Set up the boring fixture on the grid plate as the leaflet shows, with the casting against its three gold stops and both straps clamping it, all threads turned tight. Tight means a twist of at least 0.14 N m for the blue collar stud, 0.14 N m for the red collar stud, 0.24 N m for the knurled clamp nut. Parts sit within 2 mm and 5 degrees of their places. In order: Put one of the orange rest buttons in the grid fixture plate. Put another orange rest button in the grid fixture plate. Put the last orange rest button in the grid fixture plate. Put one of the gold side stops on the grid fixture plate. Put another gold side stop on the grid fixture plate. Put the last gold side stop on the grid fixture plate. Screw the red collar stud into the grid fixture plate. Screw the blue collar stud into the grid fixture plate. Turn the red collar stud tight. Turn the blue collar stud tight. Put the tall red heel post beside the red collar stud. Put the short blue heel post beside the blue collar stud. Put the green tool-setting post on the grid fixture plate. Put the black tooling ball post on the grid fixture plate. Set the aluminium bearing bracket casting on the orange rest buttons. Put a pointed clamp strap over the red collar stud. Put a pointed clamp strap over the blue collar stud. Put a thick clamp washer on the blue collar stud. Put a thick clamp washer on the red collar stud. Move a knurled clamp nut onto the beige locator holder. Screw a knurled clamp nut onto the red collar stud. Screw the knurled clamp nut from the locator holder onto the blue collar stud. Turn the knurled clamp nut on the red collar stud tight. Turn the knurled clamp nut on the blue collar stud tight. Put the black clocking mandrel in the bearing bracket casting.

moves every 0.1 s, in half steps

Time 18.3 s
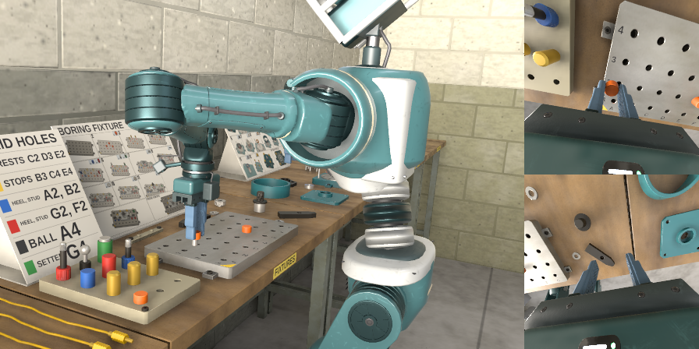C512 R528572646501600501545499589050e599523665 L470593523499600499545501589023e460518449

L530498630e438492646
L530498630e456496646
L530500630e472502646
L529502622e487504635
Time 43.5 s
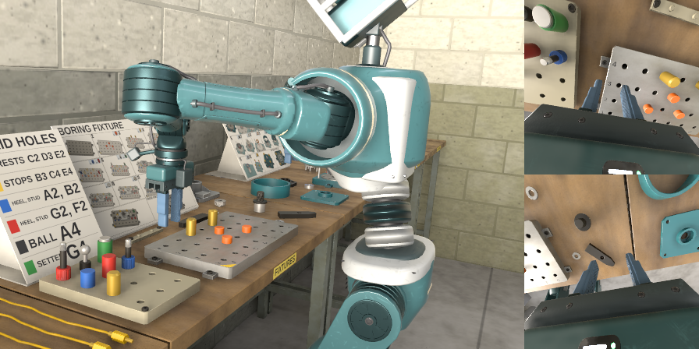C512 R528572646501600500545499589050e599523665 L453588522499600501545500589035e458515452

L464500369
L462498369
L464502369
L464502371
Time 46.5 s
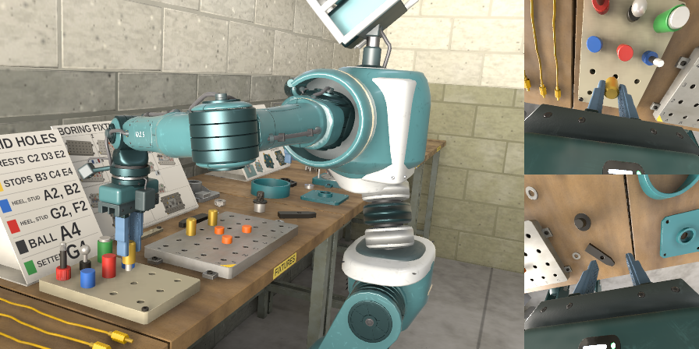C512 R528572646501600500545499589050e599523665 L445589484499600500545500589024e488525421

L551500622e423472556
L551500622e416470569
L551500624e412470583
L551498622e415472597
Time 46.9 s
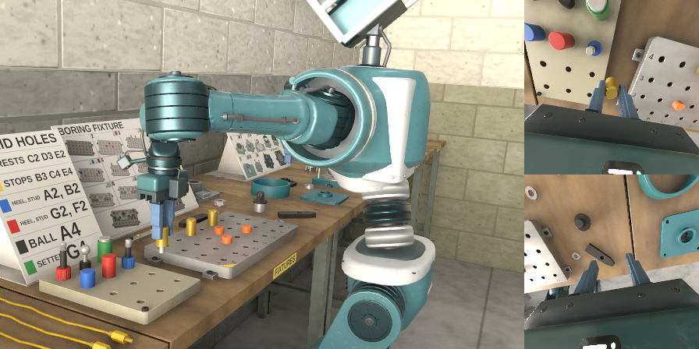C512 R528572646501600501545499589050e599523665 L455589509499600499545501589024e470519435

L551498622
L551500620
L548500616
L543504605e455492616
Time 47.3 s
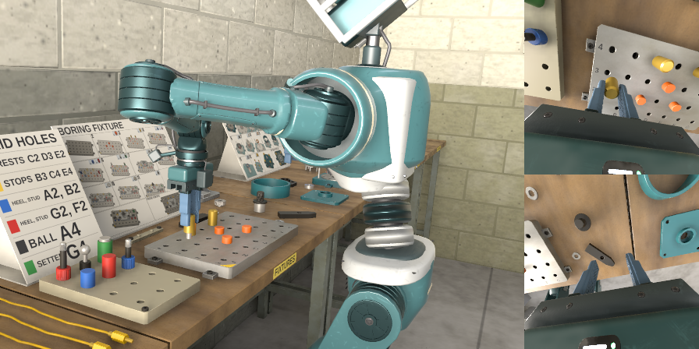C512 R528572646501600501545499589050e599523665 L466589534499600499545501589024e455515459

L527514567
L511524529
L501520506
hold
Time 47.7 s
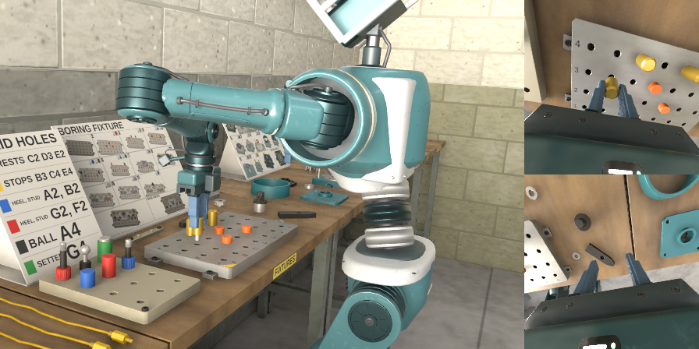C512 R528572646501600500545499590050e599523665 L468593540499600500545500589024e452516470

hold
hold
hold
L500506500
L500512500
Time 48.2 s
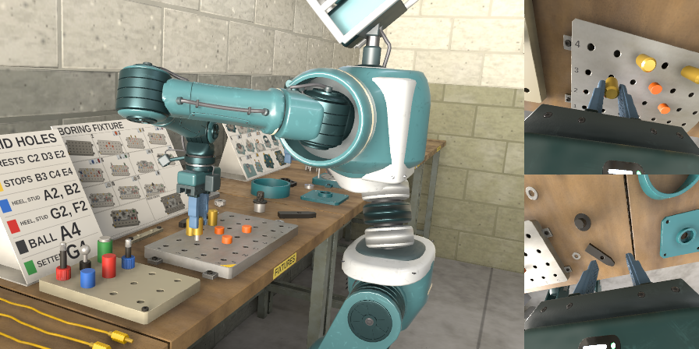C512 R528572646501600500545499589050e599523665 L468593540499600500545500589024e452517470

L500524498
L500528498
L500524500
L500514500
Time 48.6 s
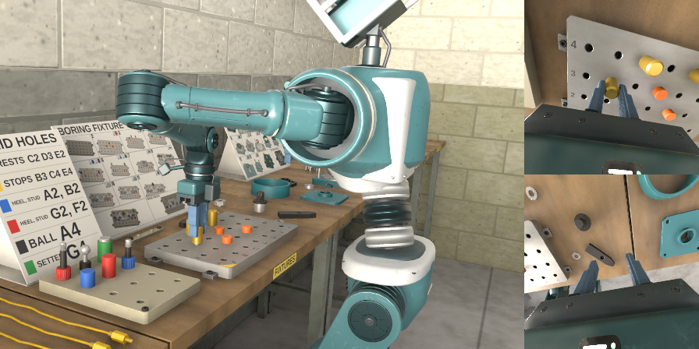C512 R528572646501600500545499589050e599523665 L468598540499600500545500589024e451519471

L500506500
hold
hold
L500502500500500500511
hold
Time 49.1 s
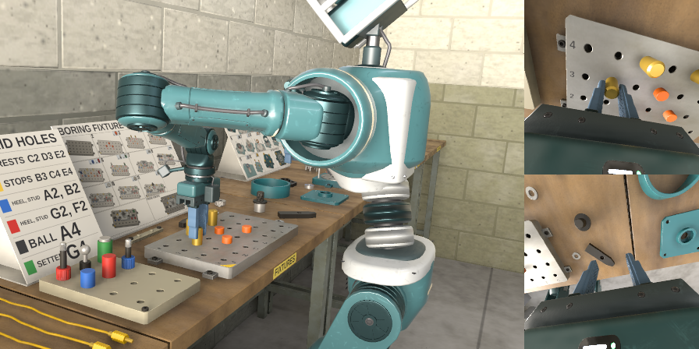C512 R528572646501600500545499589050e599523665 L468599540499600500545500589024e451520471

hold
hold
L500492500
L500478500
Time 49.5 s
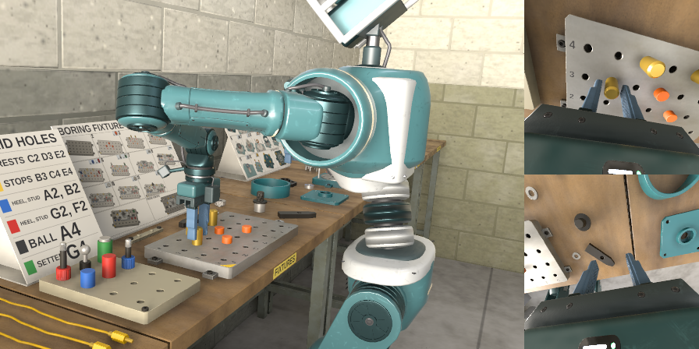C512 R528572646501600500545499589050e599523665 L468599540499600500545500589035e451520471

L496452498
L489424491e511456477
L471418471e519456452
L446434444
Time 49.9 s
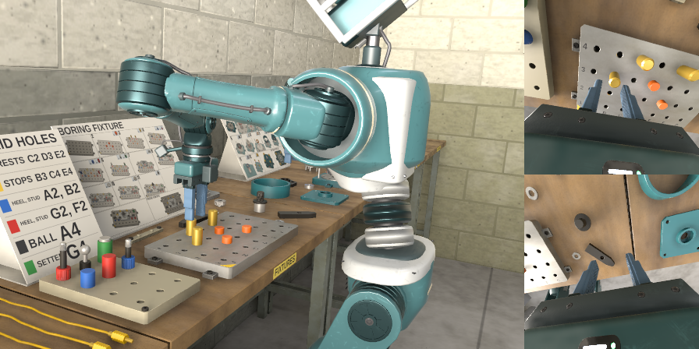C512 R528572646501600500545499589050e599523665 L465585537499600500545500589035e453513465

L424460421500500500504
L413484412
L411498410
L409500410
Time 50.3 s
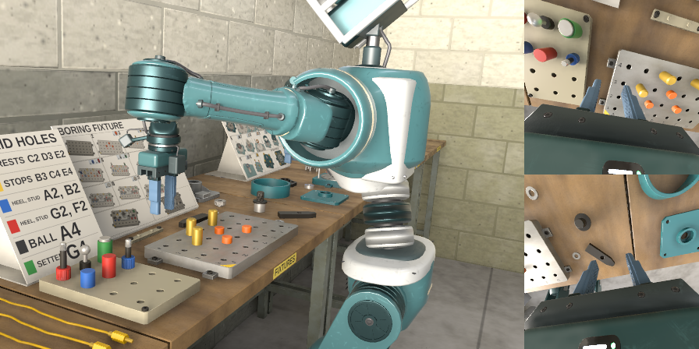C512 R528572646501600500545499589050e599523665 L448580520499600501545500589039e462514446

L409500410e536508448
L409502410
L409500412
L411502410
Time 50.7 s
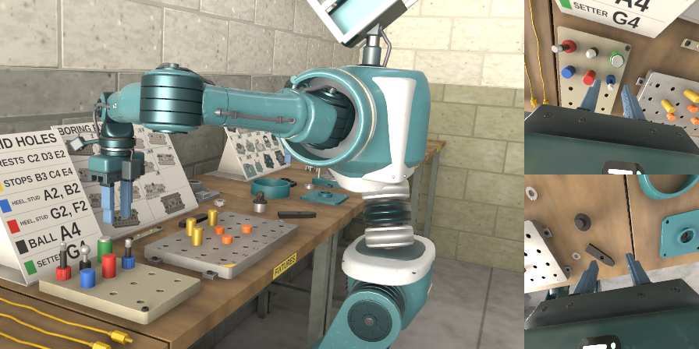C512 R528572646501600500545499589050e599523665 L430580501500600501545499589039e468517437

L413502412
L420502419
L440510441
L467522470
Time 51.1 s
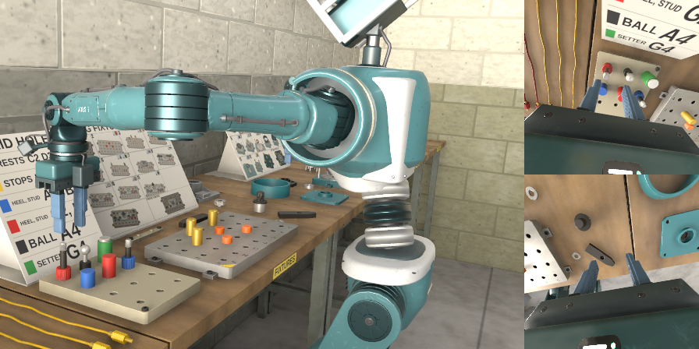C512 R528572646501600500545499589050e599523665 L414581485500600501545499589039e470519435

L489524493e495498506
L498514500
hold
hold
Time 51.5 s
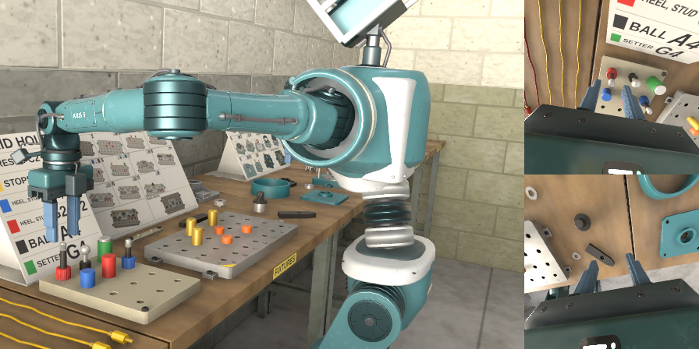C512 R528572646501600500545499589050e599523665 L412584484499600501545500589039e469518436

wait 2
L500512500
L500528500
L500550500
L500562500
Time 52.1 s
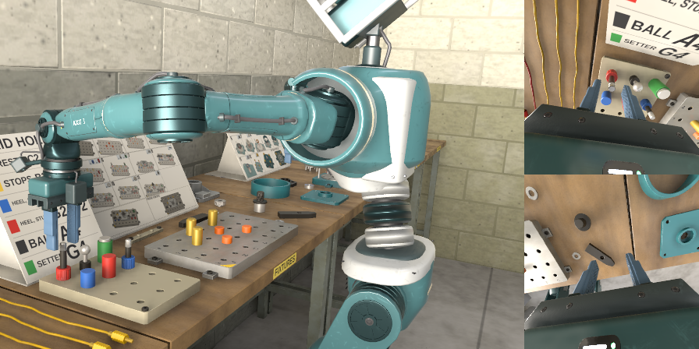C512 R528572646501600500545499589050e599523665 L412589484499600500545500589039e469520436

L502564500
L500556500
L500540502500500500500
L500526500500500500481
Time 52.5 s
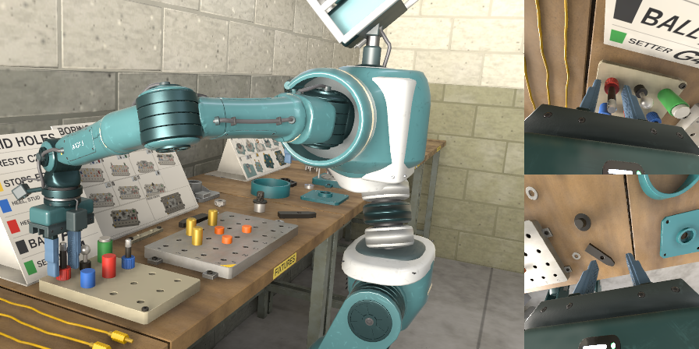C512 R528572646501600500545499589050e599523665 L412601484500600500545500589039e467523438

L500512500
hold
hold
L500496500
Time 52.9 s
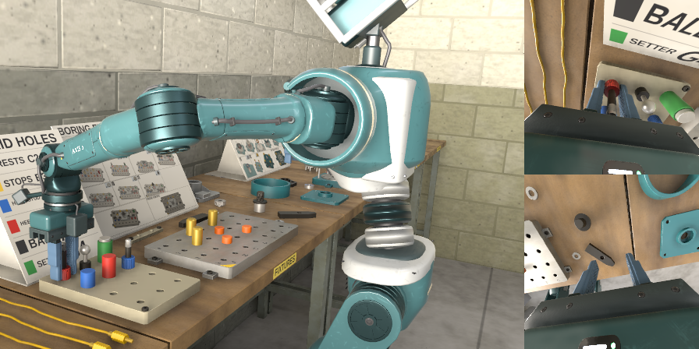C512 R528572646501600500545499589050e599523665 L412603484500600500545500589026e467523438

L500484500500500500492
L500464502
L507430509e509478491
L520406520e511470489
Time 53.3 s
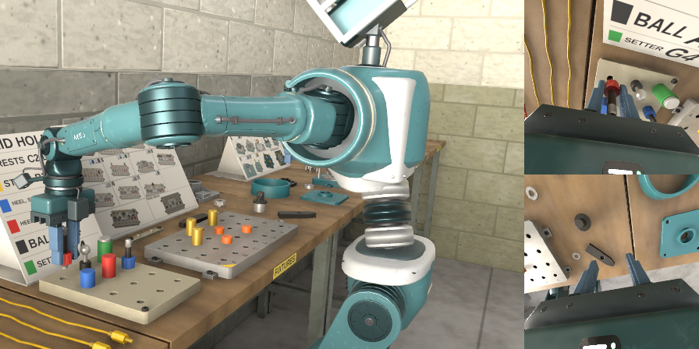C512 R528572646501600500545499589050e599523665 L413593485499600500545500590026e468521437

L543406547
L565426569
L581456587
L588480594
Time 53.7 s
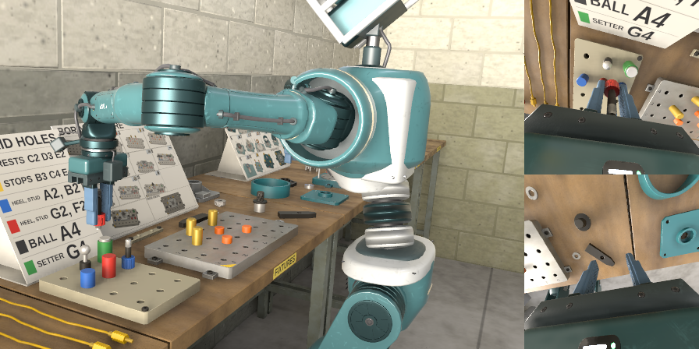C512 R528572646501600500545499589050e599523665 L427580500499600500545501589026e469517437

L592496599
L594500599e467484547
L594500601e461478560
L592500599e460478570
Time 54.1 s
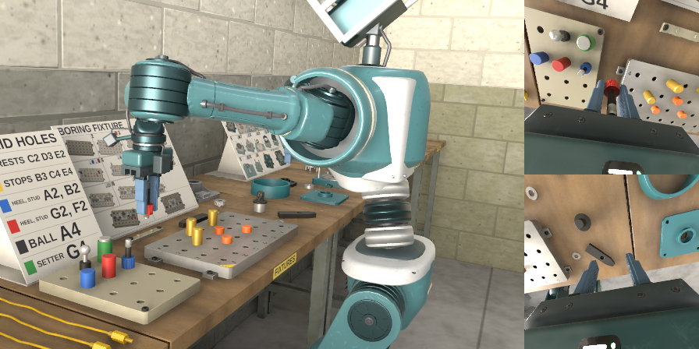C512 R528572646501600501545499589050e599523665 L446579520499600499545501589026e462514446

L592502599
L594500599
L592498601
L592500599e467486615
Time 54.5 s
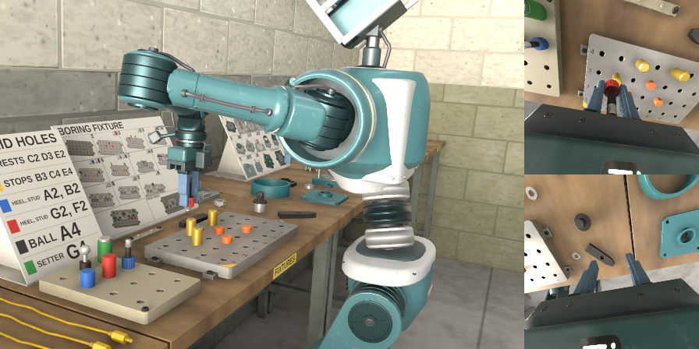C512 R528572646501600501545499589050e599523665 L465580540499600499545501589026e454511465

L594500601e476484628
L592500599e488486631
L592500601e499490635
L592502599
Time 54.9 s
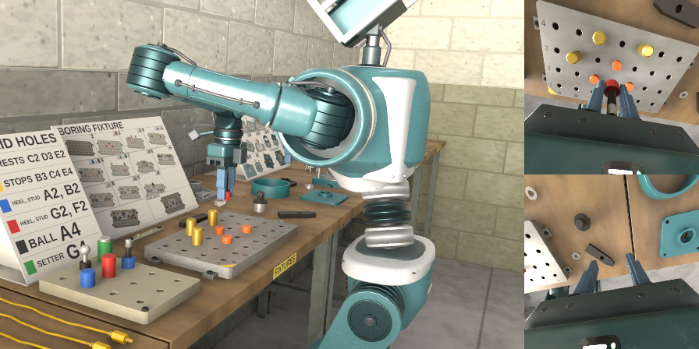C512 R528572646501600501545499589050e599523665 L484580561499600499545501590026e451508492

L590510596
L585528590
L565558569
L541582547
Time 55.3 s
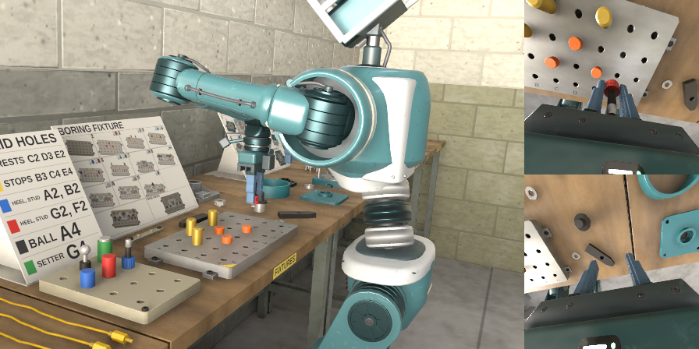C512 R528572646501600500545499589050e599523665 L500588577499600499545501589026e456512518

L518576522e512540538
L505552509
L498524502
L498508498
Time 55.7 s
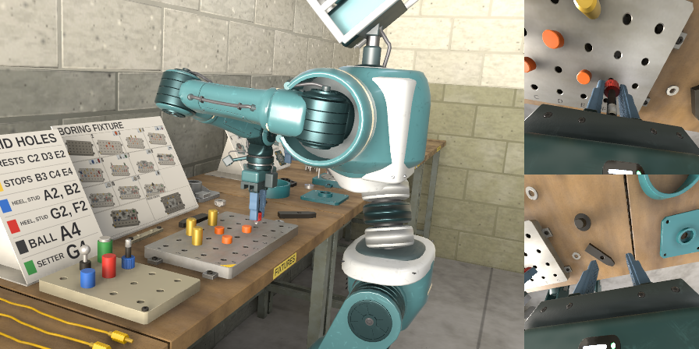C512 R528572646501600500545499589050e599523665 L501598579499600500545501589026e458518523

hold
hold
hold
L500506500
L500514500
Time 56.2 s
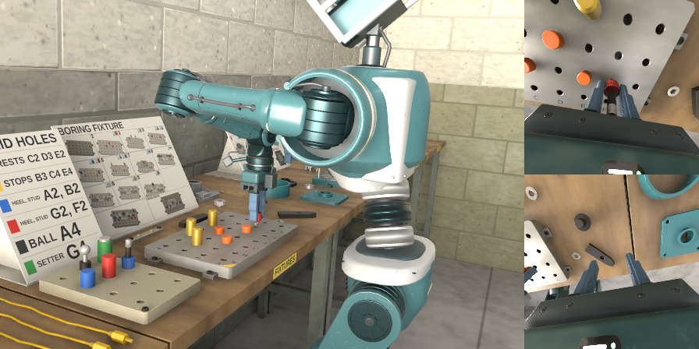C512 R528572646501600500545499589050e599523665 L501599579499600500545501589026e458519523

L500516500
L500512500
L500508498
L500502500500508500500
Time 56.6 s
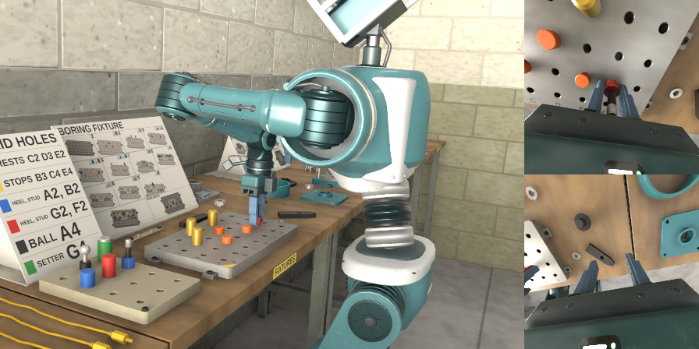C512 R528572646501600500545499589050e599523665 L501601579499600500545501589026e458520523

L500504500500546500500
L500504500500588500500
L498504500500612500500e500494500
L498504500500618500500
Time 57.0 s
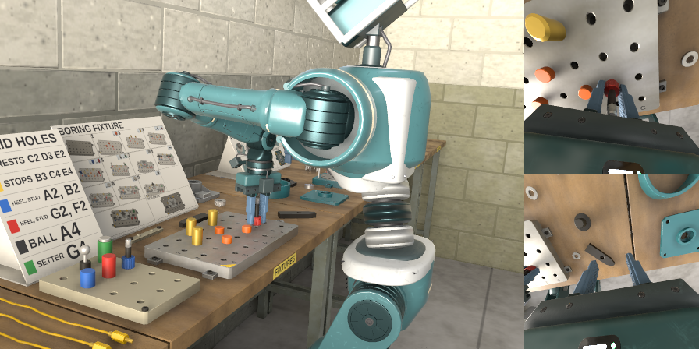C512 R528572646501600500545499589050e599523665 L501601579499600500588501547026e458520523

L498504500500618500500
L498504500500618500500e502494502
L500504500500620500500
L500504500500610500500
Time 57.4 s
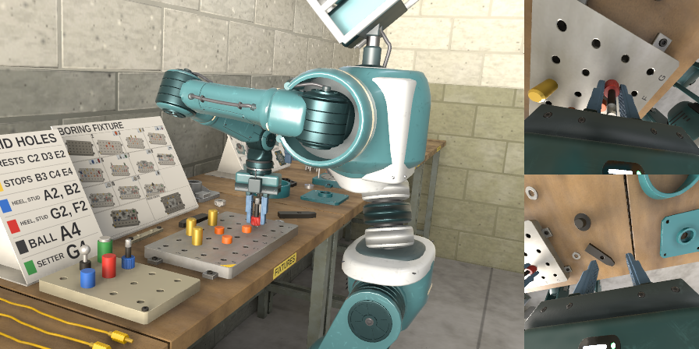C512 R528572646501600500545499589050e599523665 L501601579499600500594501466026e459519524

L500502500500570500500
L500502500500530500500
hold
hold
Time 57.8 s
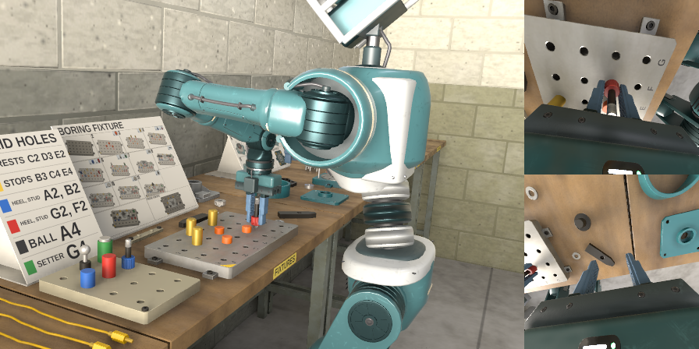C512 R528572646501600500545499589050e599523665 L501601579499600500585501447026e458519524

L500504500500500500511
hold
hold
hold
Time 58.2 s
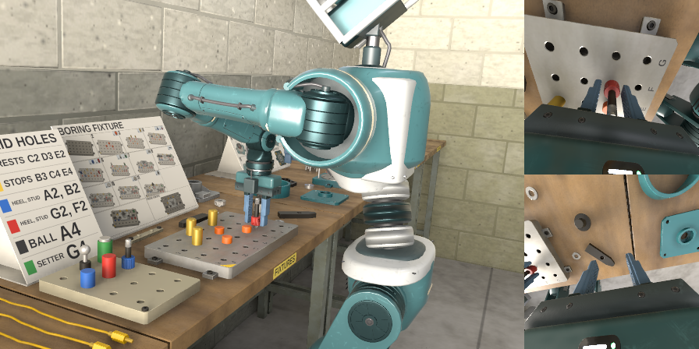C512 R528572646501600500545499589050e599523665 L501601579499600500585501447037e458519524

L500496500
L500482500
L500462500
L500426500500498500500
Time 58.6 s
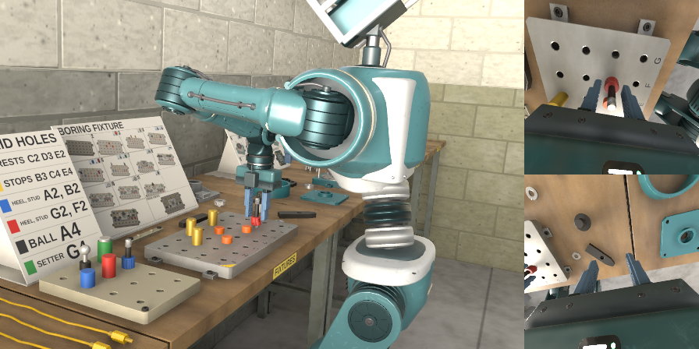C512 R528572646501600500545499589050e599523665 L501596579499600500585501447037e458517523

L493404491500490500500e497442475
L464424458500466500500e481444436
L433466418500442500500e469466396
L415492396500428500500e466488370
